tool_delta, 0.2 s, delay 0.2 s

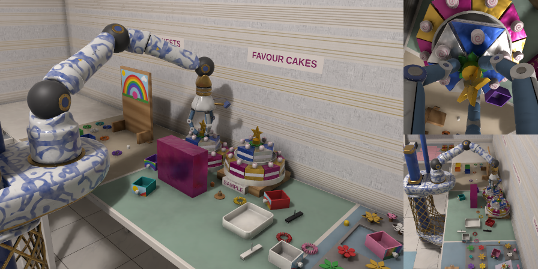R 14 486 1292, 0 100 0, -63 0 -77, 34, tips 0 -25 145, 23 7 145, -17 18 145. Base. Camera 1391, 1 36 93, 100 -2 0

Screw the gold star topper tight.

R501500478500500500508t500497501i502507501m492497502 B500500500
